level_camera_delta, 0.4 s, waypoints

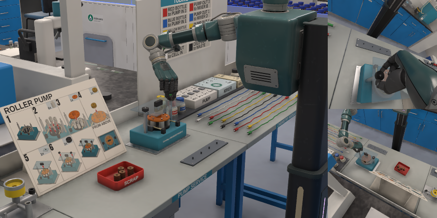R 23 605 1856, 2 100 0, 51 0 -86, 11, tips 15 29 124, 15 65 125, 7 44 69, -10 40 61, -21 40 55. Base. Camera 768, 0 33 94, 100 0 0

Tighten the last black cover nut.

R502501500502608501489t502513497i502488497m500500495r500501496l500500497 B500500500
